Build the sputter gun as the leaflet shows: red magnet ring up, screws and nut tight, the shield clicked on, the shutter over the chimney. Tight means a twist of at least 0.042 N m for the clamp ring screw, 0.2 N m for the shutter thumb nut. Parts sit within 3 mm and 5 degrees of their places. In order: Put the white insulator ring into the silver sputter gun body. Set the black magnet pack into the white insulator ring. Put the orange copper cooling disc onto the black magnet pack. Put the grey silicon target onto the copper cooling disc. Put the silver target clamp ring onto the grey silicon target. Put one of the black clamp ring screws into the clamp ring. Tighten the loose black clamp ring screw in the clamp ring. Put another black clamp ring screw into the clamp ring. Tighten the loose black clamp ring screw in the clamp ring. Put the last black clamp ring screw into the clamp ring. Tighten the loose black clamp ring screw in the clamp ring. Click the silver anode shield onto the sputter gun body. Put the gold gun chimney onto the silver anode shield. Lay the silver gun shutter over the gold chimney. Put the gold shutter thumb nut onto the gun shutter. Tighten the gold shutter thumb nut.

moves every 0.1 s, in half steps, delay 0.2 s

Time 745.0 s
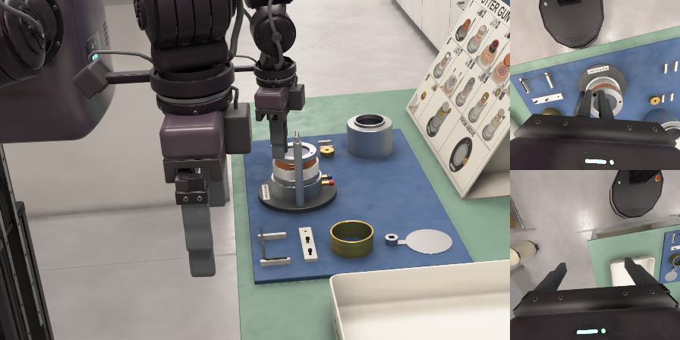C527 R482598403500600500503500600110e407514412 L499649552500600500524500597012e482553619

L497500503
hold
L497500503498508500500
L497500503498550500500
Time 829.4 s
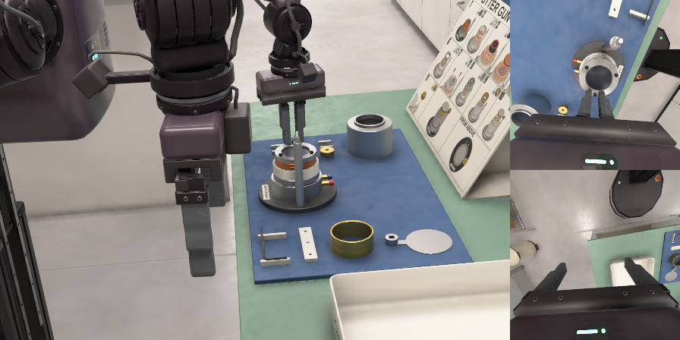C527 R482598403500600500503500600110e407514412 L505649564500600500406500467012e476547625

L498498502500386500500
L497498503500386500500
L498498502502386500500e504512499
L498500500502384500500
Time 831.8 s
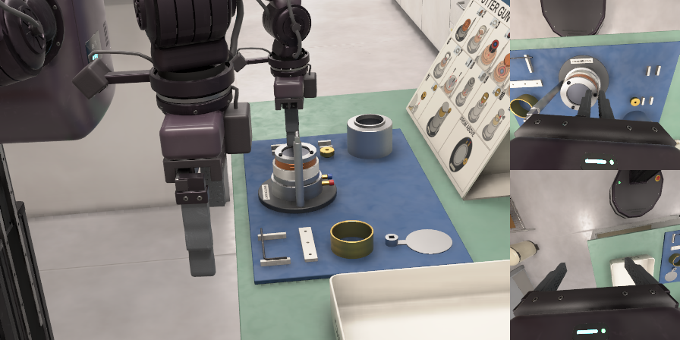C527 R482598403500600500503500600110e407515412 L505649564500600500508500600012e476555627

Le502492498
hold
L498500500500508500500
L498500500500550500500
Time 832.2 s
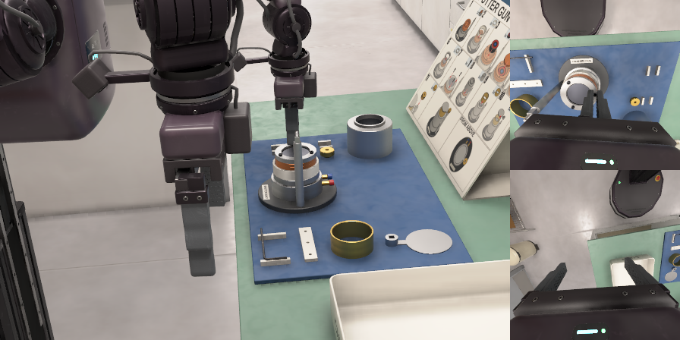C527 R482598403500600500503500600110e407514412 L505649564500600500508500600005e476554627

L498500500500592500500
L498500500500610500500e503484493
L498500500500614500500
L498500500500616500500
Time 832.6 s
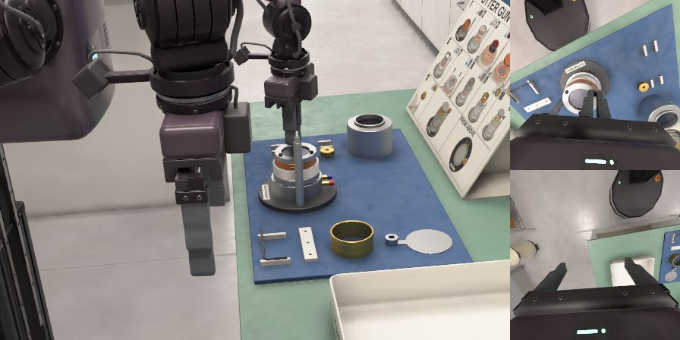C527 R482598403500600500503500600110e407514412 L505649564500600500554500584005e476554627

L498500500500616500500e501486496
L498500500500614500500
L498500500500614500500e502482491
L498500500500614500500
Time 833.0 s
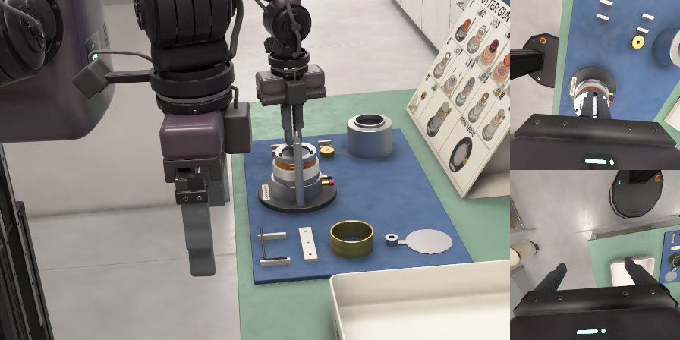C527 R482598403500600500503500600110e407514412 L505649564500600500599500511005e476550626

L498498500500616500500e501484494
L498498500500616500500
L498498500500614500500
L498498500500614500500e500500502
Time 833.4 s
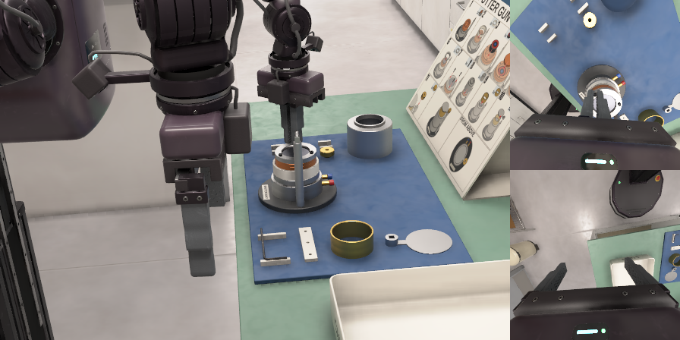C527 R482598403500600500503500600110e407514412 L505649564500600500571500430005e476546624

L498498500498616500500
L498498500498614500500e500502500
L498498500500614500500
L498498500500614500500
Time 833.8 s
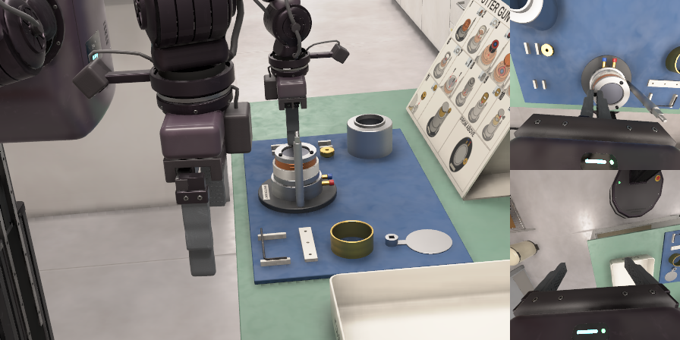C527 R482598403500600500503500600110e407514412 L505649564500600500491500400005e476545623

L498498500500616500500e502502500
L498498500500616500500
L498498502498614500500
L498498500498614500500e499506504
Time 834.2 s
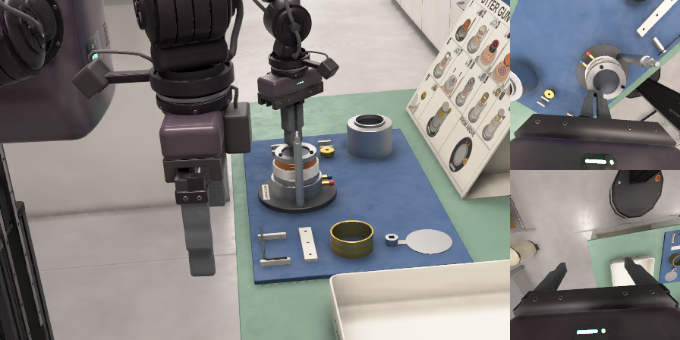C527 R482598403500600500503500600110e407514412 L505649564500600501417500445005e476545623

L498498500500614500500
L498498502500614500500
L498498500500614500500
L498498500500614500500
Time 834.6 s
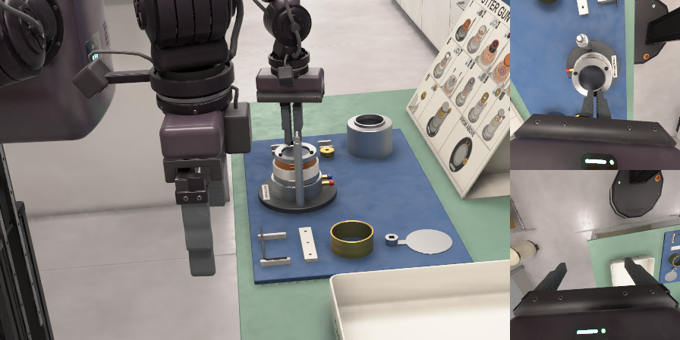C527 R482598403500600500503500600110e407515412 L505649564500600500404500529005e476545623

L498498500500608500500
L498498500500566500500
L498498500500522500500
hold
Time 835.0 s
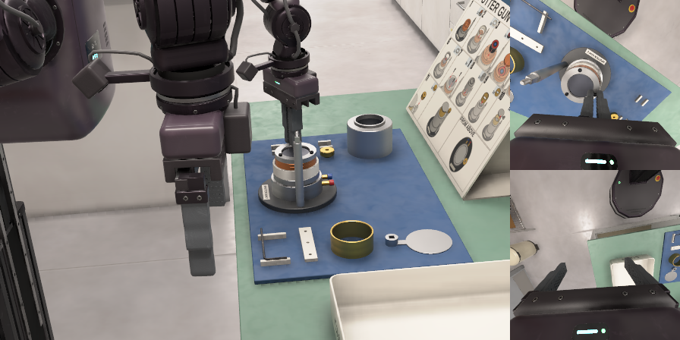C527 R482598403500600500503500600110e407515412 L505649564500600500450500587005e476542622

hold
L498498500498500498510
L498498500498500498507
hold
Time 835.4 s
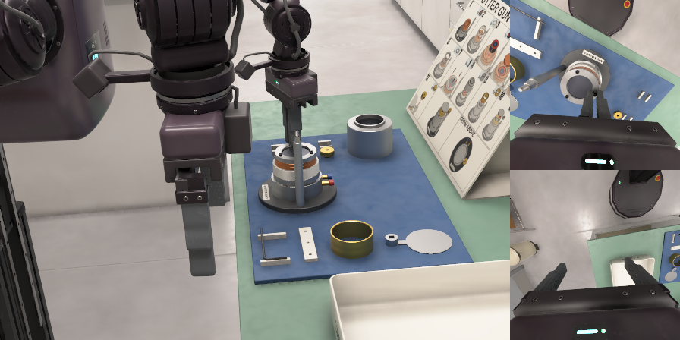C527 R482598403500600500503500600110e407515412 L505649564500600500459500591005e476542621

hold
hold
hold
L498500502500490500500
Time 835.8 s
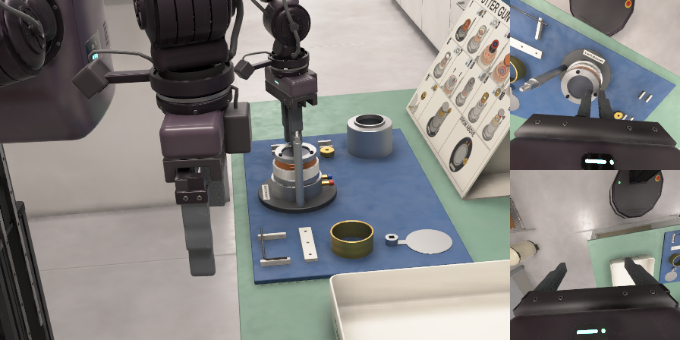C527 R482598403500600500503500600110e407515412 L505649564500600500459501591012e476542622

L499498504500450500500
L497498503500408500500e503512503
L497500503500390500500
L498500502500386500500
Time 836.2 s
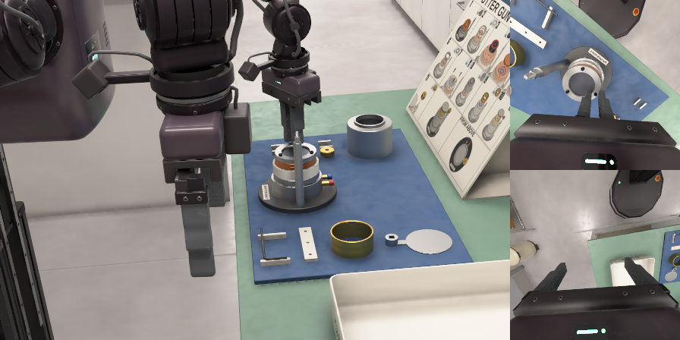C527 R482598403500600500503500600110e407515412 L505649564501600500436501577012e476543622

L498500502500386500500
L498498500500386500500e501514506
L496498501500386500500
L498500502500386500500
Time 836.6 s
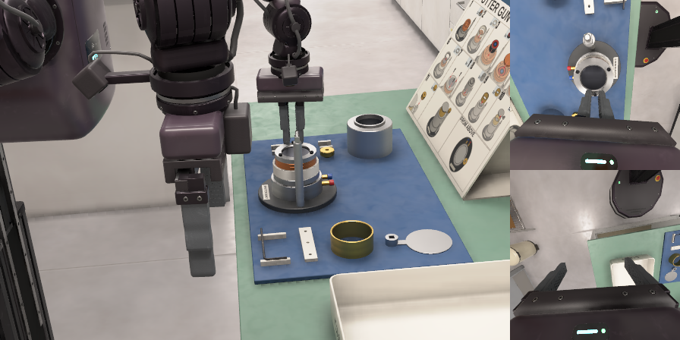C527 R482598403500600500503500600110e407514412 L505649564500600500400500500012e476547624

L498500502500386500500e502514502
L498498502500386498500
L498498502500386498500
L498500500500386500500e501516506
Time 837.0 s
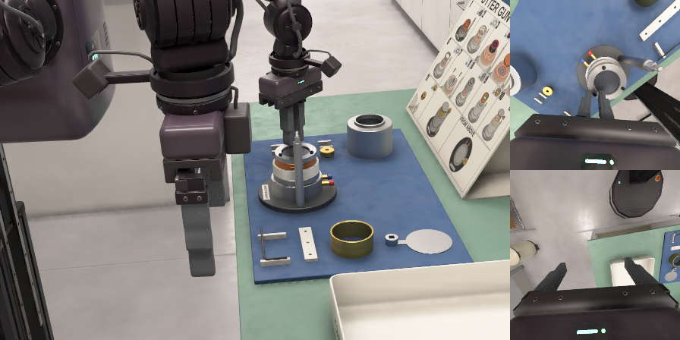C527 R482598403500600500503500600110e407514412 L505649564500600500437500423012e476550625

L496500501500386500500
L498500500500386500500e501510504
L498500502500386500500
L498498502500386500500e502494498
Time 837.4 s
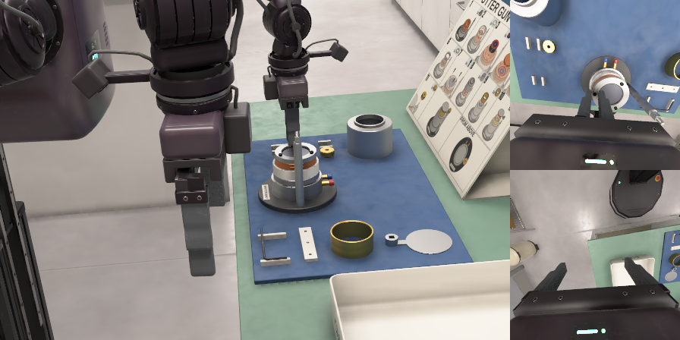C527 R482598403500600500503500600110e407514412 L505649564500600500519500402012e476554627

L498498500500386500500e502490498
L498498500500386500500
L498500502500386500500e500502502
L498500502500386500500e502492498
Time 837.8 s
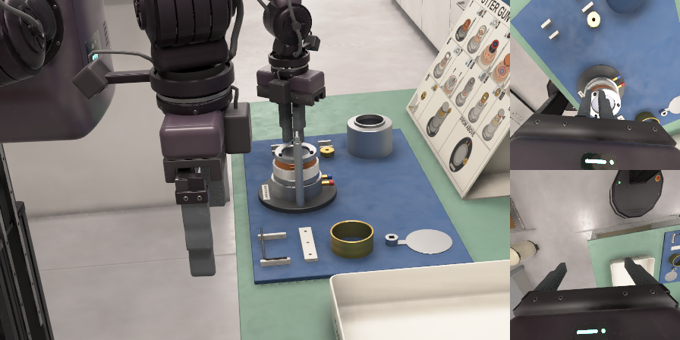C527 R482598403500600500503500600110e407514412 L505649564500600500588500453012e476553627

L498498500500386500500e503496495
L496498501500386500500
L497500503500386500500e502498498
L498502502500386500500e503492495
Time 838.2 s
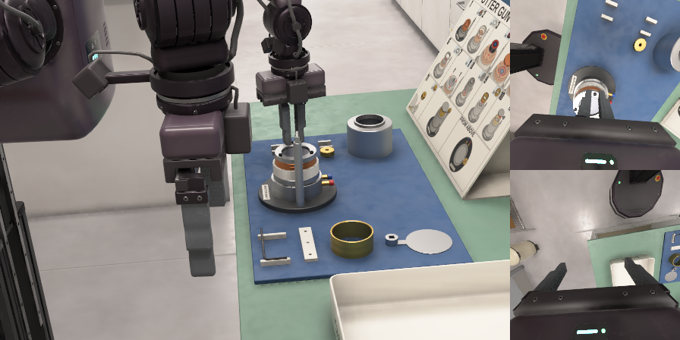C527 R482598403500600500503500600110e407514412 L505649564500600500592500538012e476554627

L498500502500386500500
L498500500500394500500
L498500502500434500500e500504502
hold
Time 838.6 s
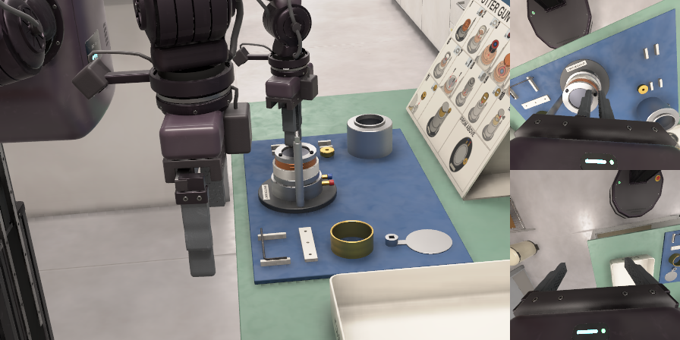C527 R482598403500600500503500600110e407514412 L505649564500600500530500596012e476554627

hold
L498498500500500500500
hold
hold
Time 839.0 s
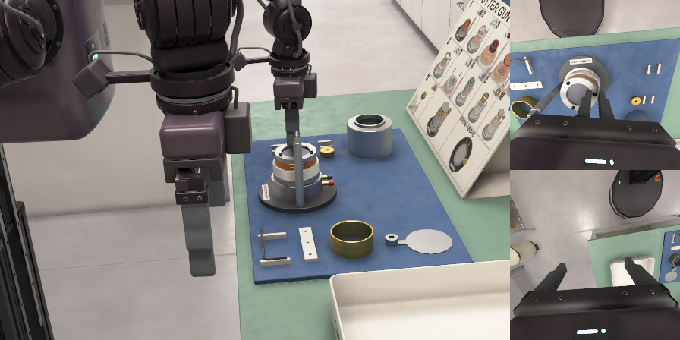C527 R482598403500600500503500600110e407514412 L505649564500600500511500599012e476555627

L497500503500500500488
hold
hold
L498498500
L498498500500508500500
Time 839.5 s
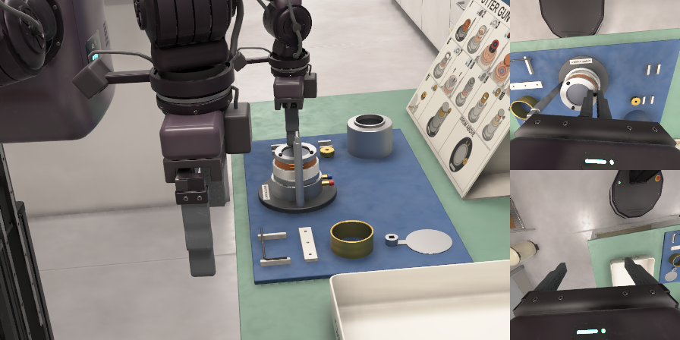C527 R482598403500600500503500600110e407514412 L505649564500600500511500599007e476555627

L498498500500548498500
L498500500500592498500
L498500500500610500500e503486493
L498500500500612502500
